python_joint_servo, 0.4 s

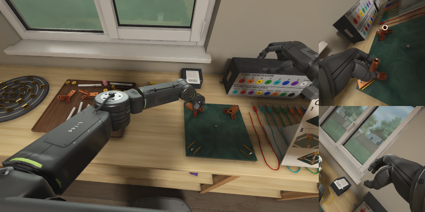R joints 86 92 -81 126 64 -20 30, 511 -290 371, 58 27 -77, 70 32 64, 28, tips 13 19 105, 20 59 105, 5 60 105, -8 34 55, -18 33 50. L joints 68 -5 -92 47 78 -37 5, 568 -162 47, -11 -9 -99, -64 77 0, 15, tips 14 -27 104, 21 -54 105, 5 -56 105, -8 -34 49, -18 -34 43. Torso joints 741. Base. Head 4 52. Camera 129 2 624, 61 5 -79, 7 -100 0
right.servo_j([1.505, 1.606, -1.413, 2.207, 1.116, -0.344, 0.522])
right.gripper.move(0.028)
right.move_thumb(0.013, 0.019, 0.105)
right.move_index(0.020, 0.059, 0.105)
right.move_middle(0.005, 0.060, 0.105)
right.move_ring(-0.008, 0.034, 0.055)
right.move_little(-0.018, 0.033, 0.050)
left.servo_j([1.179, -0.093, -1.607, 0.827, 1.367, -0.652, 0.086])
left.gripper.move(0.015)
left.move_thumb(0.014, -0.027, 0.104)
left.move_index(0.021, -0.054, 0.105)
left.move_middle(0.005, -0.056, 0.105)
left.move_ring(-0.008, -0.034, 0.049)
left.move_little(-0.018, -0.034, 0.043)
torso.move(0.741)
base.move(0.000, 0.000, 0.000)
head.move(0.071, 0.909)

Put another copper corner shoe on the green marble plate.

right.servo_j([1.504, 1.606, -1.413, 2.206, 1.118, -0.343, 0.521])
left.servo_j([1.179, -0.091, -1.608, 0.827, 1.367, -0.654, 0.087])
left.gripper.move(0.023)
left.move_thumb(0.013, -0.024, 0.104)
left.move_index(0.021, -0.057, 0.105)
left.move_middle(0.005, -0.060, 0.105)
left.move_ring(-0.008, -0.033, 0.049)
left.move_little(-0.018, -0.034, 0.044)
head.move(0.070, 0.908)
